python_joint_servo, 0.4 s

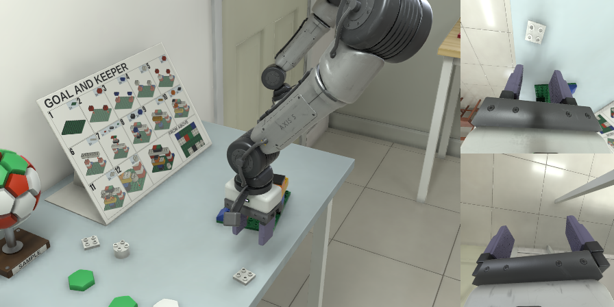R joints -47 1 3 86 25 -66 1, -101 -194 684, -37 36 -85, 37 90 22, 94. L joints -7 76 -55 106 44 -41 90, 196 470 827, 0 0 -100, 71 -71 0, 48. Torso joints 523. Base. Camera 393 1302 1492, -16 -85 -50, -98 19 -1
right.servo_j([-0.829, 0.009, 0.053, 1.505, 0.440, -1.145, 0.018])
right.gripper.move(0.094)
left.servo_j([-0.122, 1.320, -0.963, 1.843, 0.766, -0.709, 1.568])
left.gripper.move(0.048)
torso.move(0.523)
base.move(0.000, 0.000, 0.000)

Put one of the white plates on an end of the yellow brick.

left.servo_j([-0.031, 1.268, -0.988, 1.621, 0.978, -0.650, 1.219])
